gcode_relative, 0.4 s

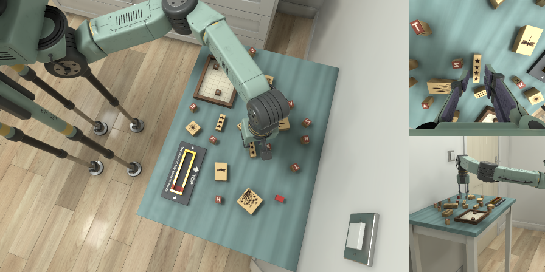R 763 -239 67, 0 0 -100, -99 -14 0, 32. Base. Camera 656 -459 832, -5 30 -95, 100 -1 -6

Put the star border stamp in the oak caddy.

G91 G1 X0.7 Y0.6 Z-3.4 A-0.1 B0.0 C-2.1 S31.6
